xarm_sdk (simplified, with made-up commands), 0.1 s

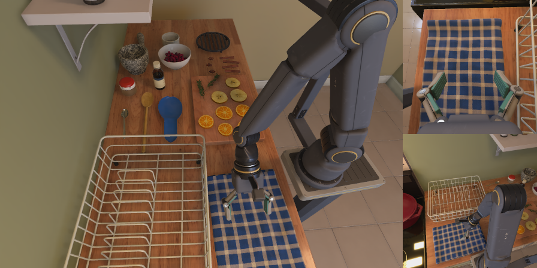R 347 90 59, 1 60 -80, 100 -4 -2, 96. Camera 517 241 673, -12 -58 -81, -98 18 2
arm.set_servo_cartesian([347.0, 89.6, 59.1, -178.6, -37.1, 86.9])
arm.set_gripper_position(850)

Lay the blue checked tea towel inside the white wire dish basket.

arm.set_servo_cartesian([348.4, 103.8, 30.1, -179.6, -37.6, 90.0])
